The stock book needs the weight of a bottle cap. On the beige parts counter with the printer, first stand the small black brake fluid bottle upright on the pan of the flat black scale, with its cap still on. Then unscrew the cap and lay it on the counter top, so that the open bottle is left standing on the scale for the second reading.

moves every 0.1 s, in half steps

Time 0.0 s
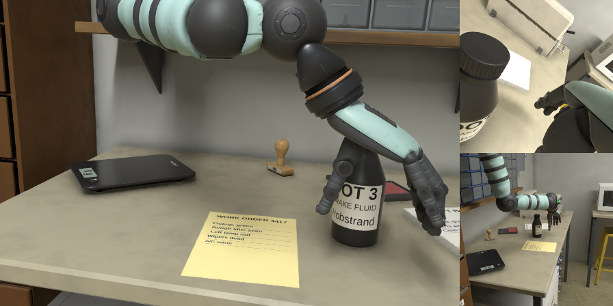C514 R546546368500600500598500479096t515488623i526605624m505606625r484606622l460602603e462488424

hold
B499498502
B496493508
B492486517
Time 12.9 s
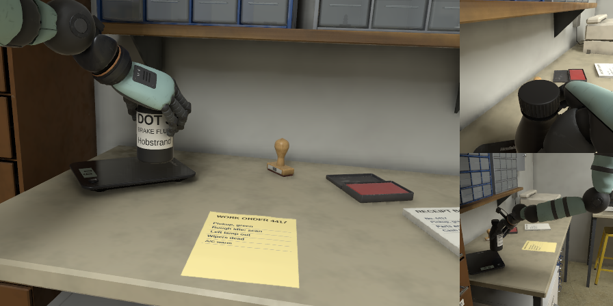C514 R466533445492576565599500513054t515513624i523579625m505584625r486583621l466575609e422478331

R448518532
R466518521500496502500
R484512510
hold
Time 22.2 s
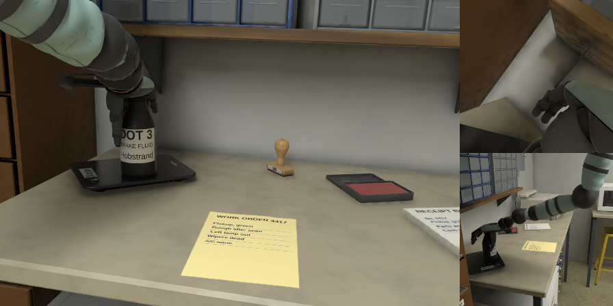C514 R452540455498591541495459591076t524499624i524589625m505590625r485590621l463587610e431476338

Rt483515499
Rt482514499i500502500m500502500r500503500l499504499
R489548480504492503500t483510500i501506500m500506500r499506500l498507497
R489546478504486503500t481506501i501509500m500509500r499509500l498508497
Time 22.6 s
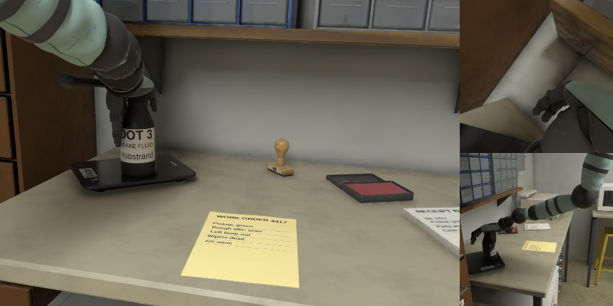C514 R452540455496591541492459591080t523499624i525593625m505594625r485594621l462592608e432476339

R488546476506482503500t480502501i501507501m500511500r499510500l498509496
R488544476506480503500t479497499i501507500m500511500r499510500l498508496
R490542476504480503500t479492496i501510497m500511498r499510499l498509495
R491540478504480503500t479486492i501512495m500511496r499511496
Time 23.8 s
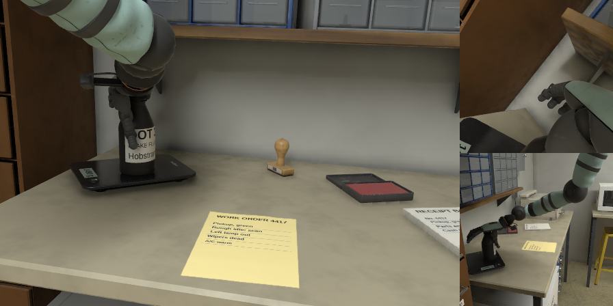C514 R450540453487592538469460586096t503470612i527618617m505619618r483618614l458612596e441472347

R500474500t511504504
R502456502502504502500t507503503
R502462500498516502500
R502474500493526503500l499502498
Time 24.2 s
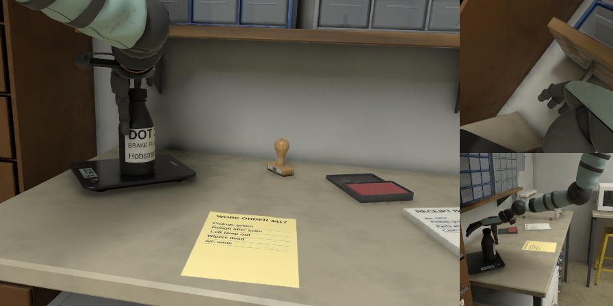C514 R451532453489592538477460589096t515475617i527618617m505619618r483618614l458611597e438474343

R503484496491530505500t500501500
R506488499491532505500
R505492497491534505500
R504490499491534503500
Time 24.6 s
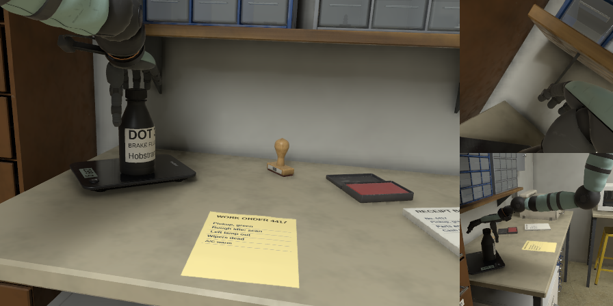C514 R452529453494594533502467594096t515476617i527618617m505619618r483618614l458611597e431477336

R504492499491534503500
R504492499491534505500t500501500i500497502m500499501r500499501l502493505
R505492497491532505500t500505502i499493504m500495504r501495503l503488508
R504490499491532503500t500508504i499490506m500492506r501492505l503487508
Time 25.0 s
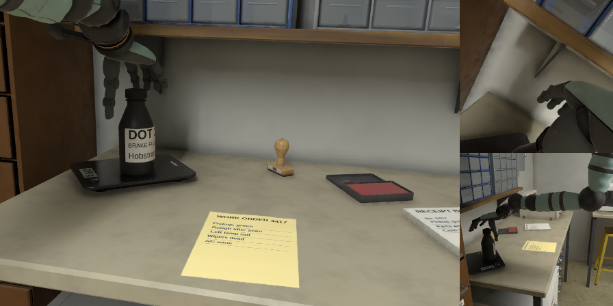C514 R454527452498596528527474593096t515478618i527613620m505616620r483615616l460601604e426478333

R504492499491534503500t500510505i499489506m500489506r501490506l502490505
R504492499491534503500t500508504i499489504m500489504r501489505l502492504
R506492499491532503500t500503501i499489502m500489502r501489503l502492503
R506490501489532504500t500501501i499491501m500489501r501489501l502492502
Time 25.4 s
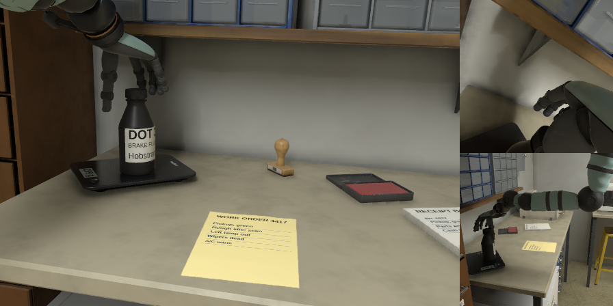C514 R455525451502598521550481584096t515487623i525599625m505602625r484602622l463589609e424477335

R506492499489534504500t500503501i499491500m500489500r501490500l502491501
R506492499491534503500t500507502i499491500m500489500r501490500l501497500
R506492499489532502500t500510502i499489500m500489500r501489500
R506492499489532504500t500511501i499489500m500489500r501489500l500498499
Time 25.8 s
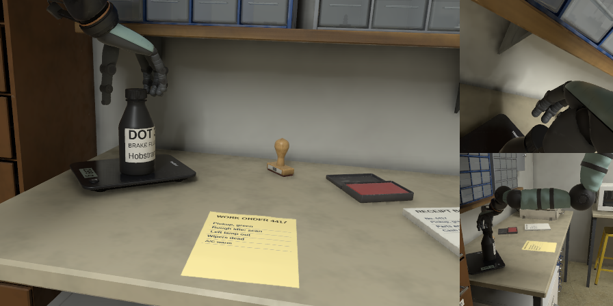C514 R456523451502599514570488570078t515495624i524587625m505588625r486588622l464583610e421475344

R506490499489534504500t500511500i499490500m500489500r501489500
R508492499489534502500t500511500i500495500m500495500r500495500l501497500
R508490501489534502500t500511500i500497500m500495500r500495500l500498500
R508492499489532504500t500511500
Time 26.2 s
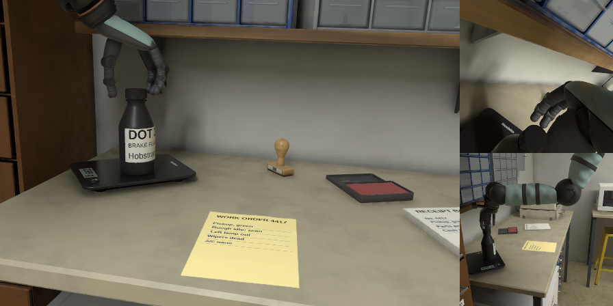C514 R457521450502600506586495550056t515508625i523579625m505580625r486580622l465579609e419471357

R506492501489530504500t500503500i500497500m500498500
R506494499491528503500t501516499i499490499m500495499
R504500499494522501500t500501500i500499500m500500499
R504506499494514501500t500504500i500501500m500499500
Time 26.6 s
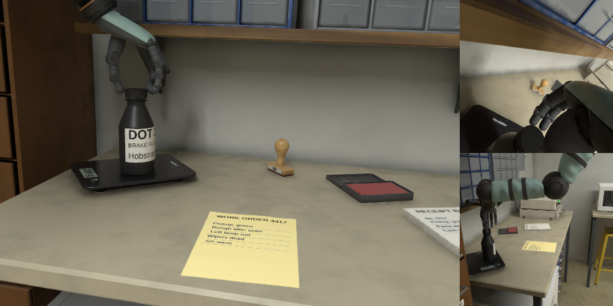C514 R458521450500600501594500533043t516518624i523574625m505577625r486578622l465579609e417464368

R502504500t499496500i500505501m500502501
Ri500503500
R500502498500500500500m500501500
hold
R500500502
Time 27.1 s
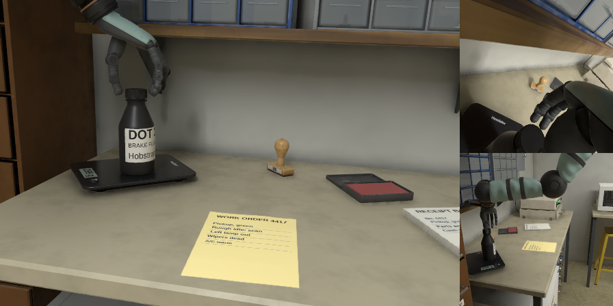C514 R458521449500600500595500532048t515515624i523578625m505578625r486578622l465579609e417463370

R499500506
R497500508
R497500506
R500500502
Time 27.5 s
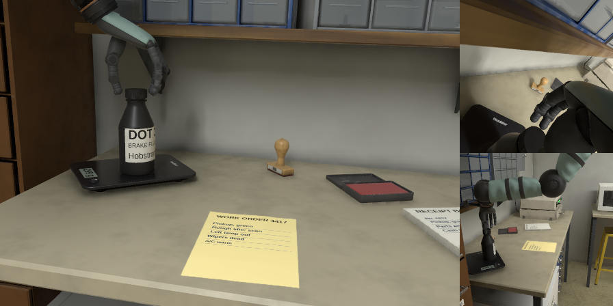C514 R458521451500600500595500532048t515515624i523579625m505578625r486578622l465579609e417463371

hold
Rt500502500i500498500m500498500r500498500l500498500
Rt500505500i500495500m500495500r500495500l501495500
Rt500505500r500495500
Rt500505500i500495500m500495500r500494500l501495500
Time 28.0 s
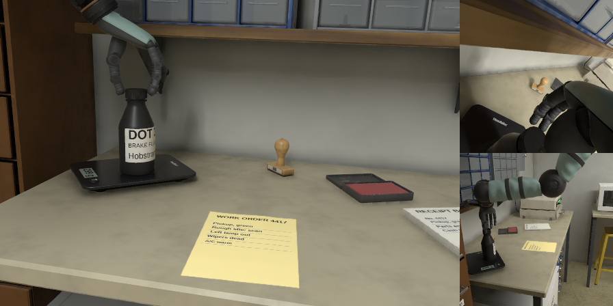C514 R458521451500600500595500532040t515519624i523574625m505574625r487574622l466574609e417463371

Rt500504500i500495500m500495500r501494500l501495500
Rt500504500i500495500m500495500r501494500l501495500
Rt500499500i500495500m500500499r501494500l501495500
Ri500495500m500501500r501494500l501495500
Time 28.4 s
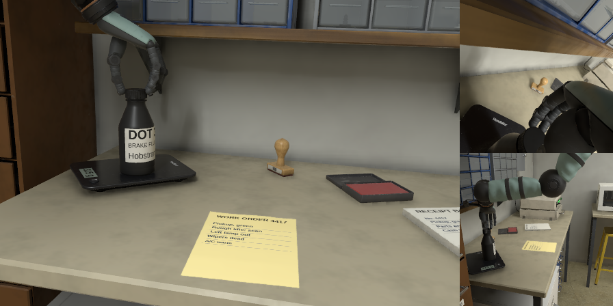C514 R458521451500600500595500532035t515520625i522569625m505572625r488566622l468568609e417463371

Rt500502500i500499500m500499500r500497500
Rt501519496i500494498m500494499
Rt503532491i499488496m500491498
Rt502527492
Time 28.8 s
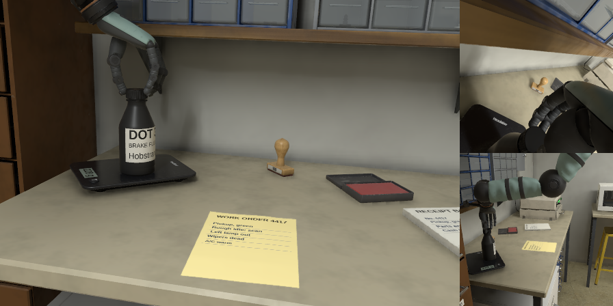C514 R458521451500600500595500532030t515525624i522568625m505572626r488564622l468565609e417463371

R500500500t503528491i499485496m500489497
R498506498t503526491m500488496
R497514493
R497520491498500502500t503528490i499484495
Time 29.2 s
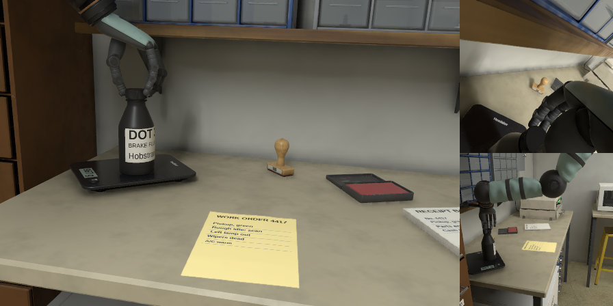C514 R458522451500600500595500532030t515525624i522567625m505571625r488564622l468565609e417463370

R498526488t504532488i499483494m500488496
R499532484496500501500t504536486i499481494m500487496
R497536481496498501500t505539484i498481494m500488497
R497536479496488501500
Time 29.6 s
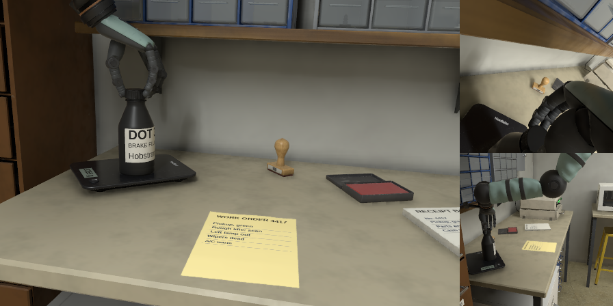C514 R457522451500600500594500534029t515525624i522567624m505571624r488564622l468565609e417463370

R497536479496474501500
R497536479495458503500
R497536479495446503500
R499536480496444501500
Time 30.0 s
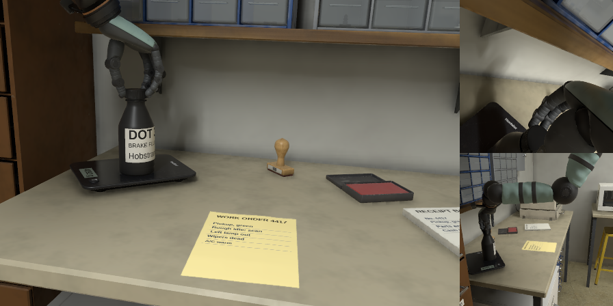C514 R457522451500600500578500562029t515525624i522567625m505571624r488564622l468565609e420469359

R499536480496446501500
R499536480495450503500
R499536480495454503500
R499536480495458503500
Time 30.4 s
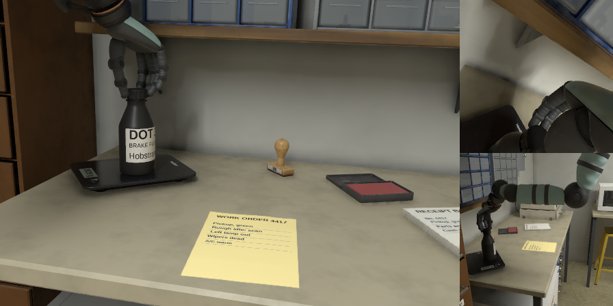C514 R457522450500600500554500584029t515525624i522567625m505571624r488564622l468565609e424474348

R499536482497460504500
R499538482498460502500
R497538481496460501500
R497538481495460503500
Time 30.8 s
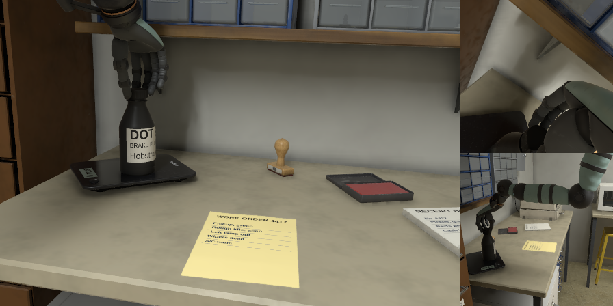C514 R457522450501600500527499596029t515525624i522567625m505571624r488564622l468565609e428475343

R499538482495460503500
R499538482495460503500
R497538483493460503500
R497538483493456503500
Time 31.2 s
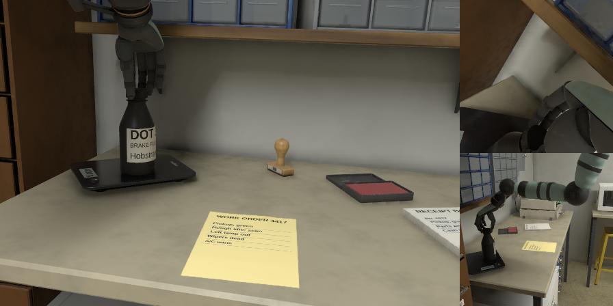C514 R457522449501600500494500600029t515525624i522567625m505571624r488564622l468565609e434474346

R499538482495452505500
R499538482495446505500
R497538481493440503500
R497538483493434503500
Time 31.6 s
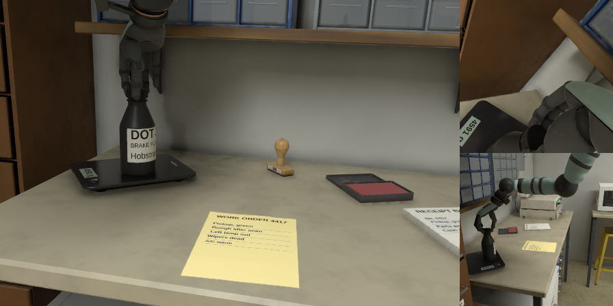C514 R457522449501600501454500589029t516525624i522567625m505571624r488564622l468565609e446467355

R497538483493432503500
R497538481495436503500
R497538481495442503500
R495536483493450503500
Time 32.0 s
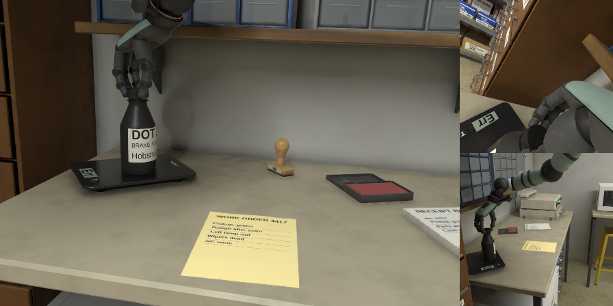C514 R458522449500600501420500559029t516526624i522567625m505571624r488564622l468565609e459453370

R495536483494458501500
R494526487496472501500
R495506493498488500500
R496500497500496500500t501520494i499490497m500493499
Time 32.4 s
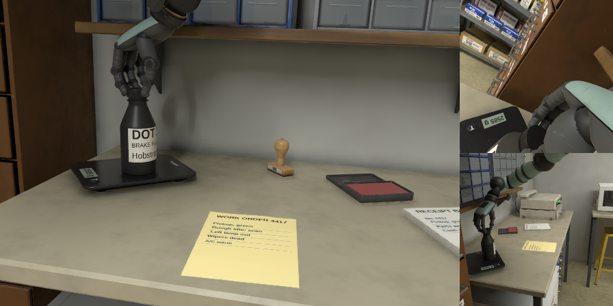C514 R458522448500600500411500545029t515526624i522568625m505572625r488565622l468565609e465442379

R496502499t501500500i500499500m500499499
Rt501499500i500500499m500499499r500501500l500501500
Ri500501500m500500499
Rt501501500r500502500l500502500
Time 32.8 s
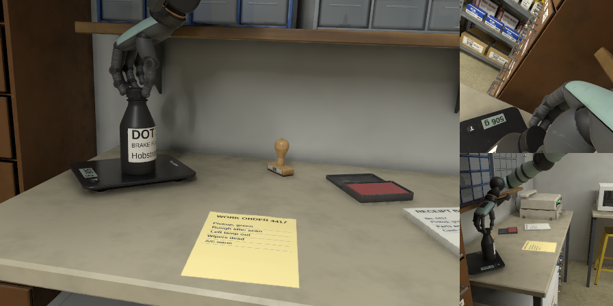C514 R458522449500600500411500545033t516523624i522569625m505573624r488565622l468566609e465441379

Rt501500500i500501500m500501500r500502500l500502500
Rt501496500i500505500m500505500r500505500l499505500
Rt500491500i501509501m500510501r499510500l498510500
Rm500508501r499511500l498511500
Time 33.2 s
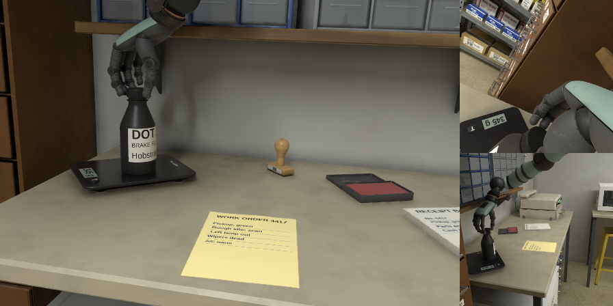C514 R458522448500600500411500545046t516517624i523576625m505580625r487573622l466574610e465441379

Rt499496500m500503500
Rm500499500
Rm500497500
hold
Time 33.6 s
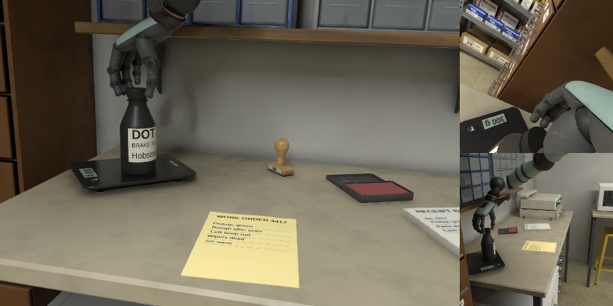C514 R458522448500600500411500545049t516515624i523578626m505580625r486578622l465579609e465441379

hold
R500496500500512500500
R500494502500526500500
R498498500500540500500
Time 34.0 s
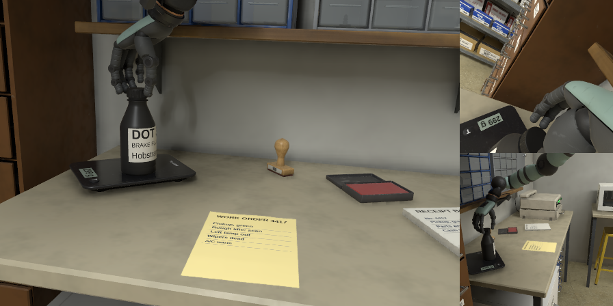C514 R458521449500600500417500556049t516515624i523578626m505579625r486578622l465579609e463446376

R498498500500550500500
R496502499500558500500
R498502502500566498500
R498500502500566500500
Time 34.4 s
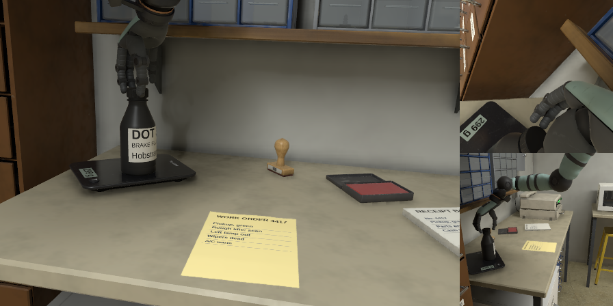C514 R457521449500600499451501587049t516515624i523578626m505579625r486578622l465579609e451463361

R498500502502562500500
R501500504502556498500
R498502502500550498500
R502500502500544498500
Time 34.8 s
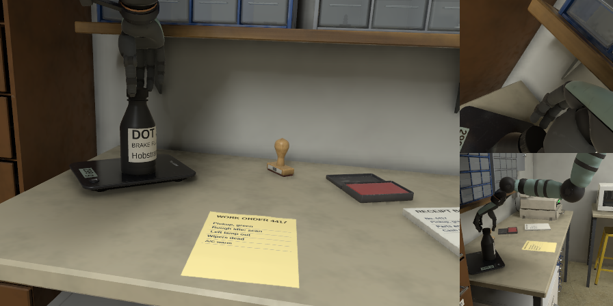C514 R457521449500600500486500599049t516515624i523578626m505579625r486578622l465579609e439471350

R500500502500542498500
R502500502500540498500
R500502502500536498500
R502502502500536498500
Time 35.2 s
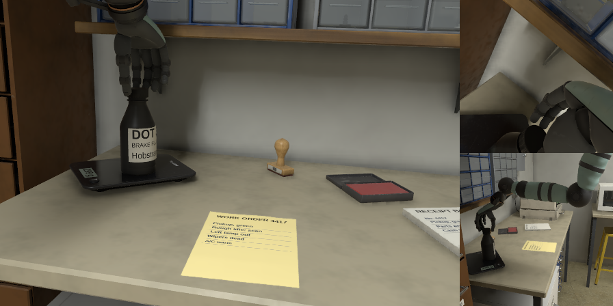C514 R457521450499600500520500598049t516515624i523578626m505579625r486578622l465579609e431475344

R500502502500538498500
R500500502498538498500
R500502502498536500500
R502502502500536500500
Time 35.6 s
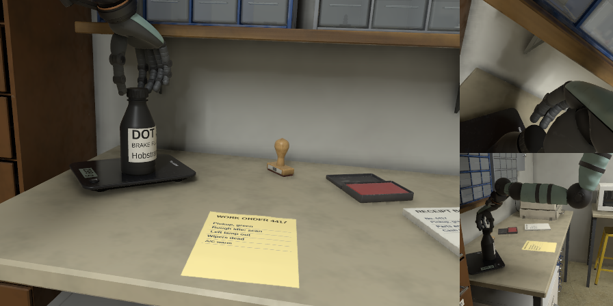C514 R457521450499600500544500590049t516515624i523578626m505579625r486578622l465579609e426475345

R502502502498538498500
R499500504498542498500
R499500504498544498500
R502502502498550498500
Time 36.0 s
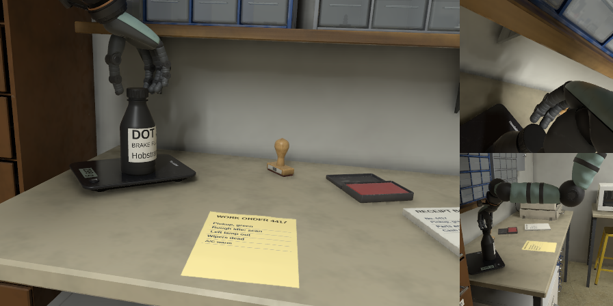C514 R458521450499600501573500568049t516515624i523578626m505579625r486578622l465579609e422472353

R501500504498554498500
R499500504498556500500
R502500502498556500500
R502500502496550499500
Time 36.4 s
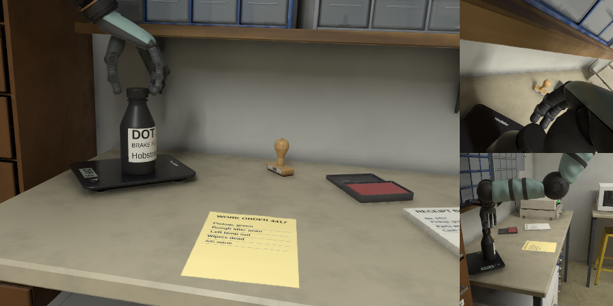C514 R458521450499600501595500532049t516515624i523578626m505579625r486578622l465579609e418465368

R502500502496538499500
R502498502498522498500
hold
hold
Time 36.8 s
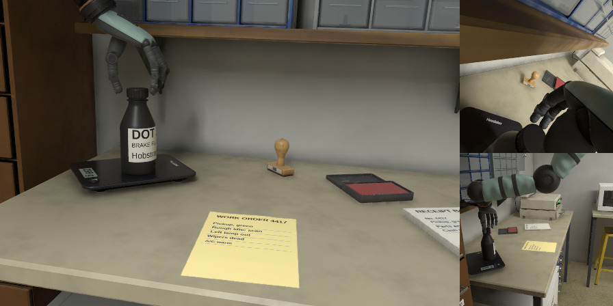C514 R458521450500600500598500518049t516515624i523578626m505579625r486578622l465579609e416459376

hold
R501500504
R505500507t499502500i500497499m500499500r500498499l500499500
Rt499505500i499494499m500495500r501494499l501496500
hold
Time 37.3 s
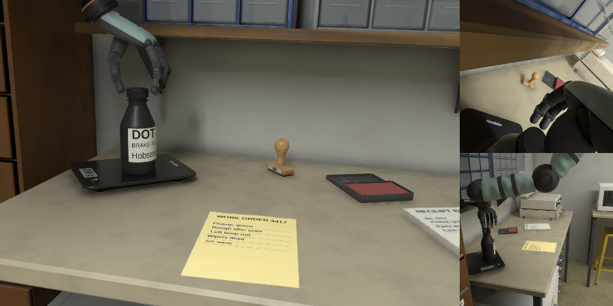C514 R459521451500600500598500518047t515516624i523577625m505578625r487577622l465579609e416458377

Rt500504500i500496500m500496500r500495500l501496500
Rt500504500i500496500m500496500r500496500l501496500
Rm500496500r500496500l501496500
Rt500500501i500496500m500496500r500496500l501495500
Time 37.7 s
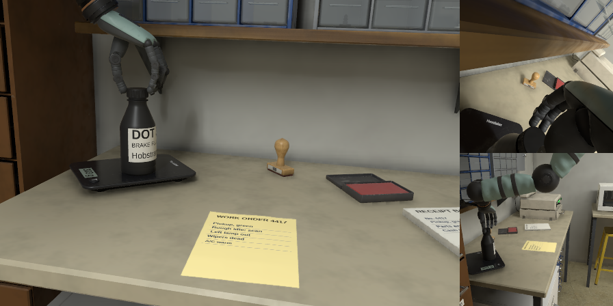C514 R459521451500600500598500518036t515520624i523570625m505572625r487570621l467572609e416458377

Rt500498500i500497500m500501500r500496500l501495500
Ri500496500m500501500r500496500l501495500
Rt501503500i500501500m500499500
Rt502518497i500494499m500495499
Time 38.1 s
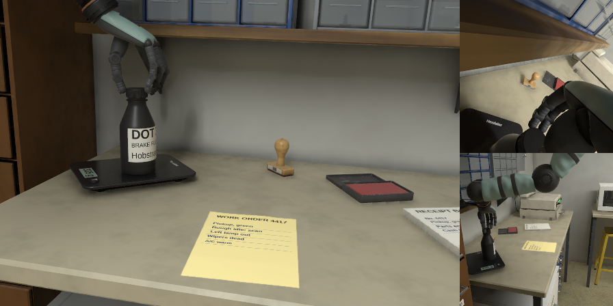C514 R459521451500600500598500518036t515519624i522568625m505572625r488565621l468567609e416458377

Rt502527493i499489497m500492498
Rt502522494i499489497m500493498
R498498498t502523493i499487496m500491497
R499496496t502526492i499484495m500489497
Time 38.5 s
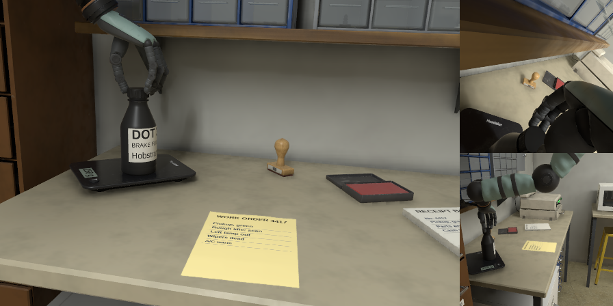C514 R459521451500600500598500518031t515524624i522568625m505572625r488565621l468566609e416458377

R497498493t502527491
R497502491t503529490i499482495m500487496r500498500l500498500
R498510489t504527491i499484495
R498516489498500502500
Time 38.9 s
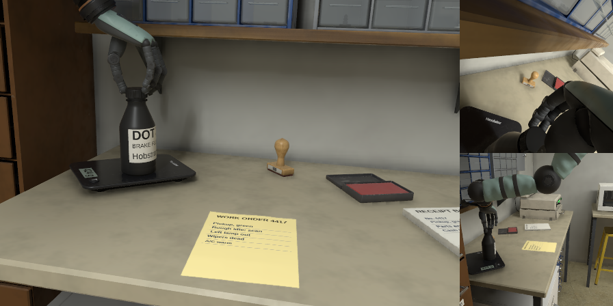C514 R458521450500600500598500518030t514525624i522567625m505572626r488564621l468565609e416459375

R496524489t504531489i499482494m500486496r500496499
R496530485t504535486i498480493m500485495
R495536481496500501500t505540483i498480493m500486496r500496499
R494542477
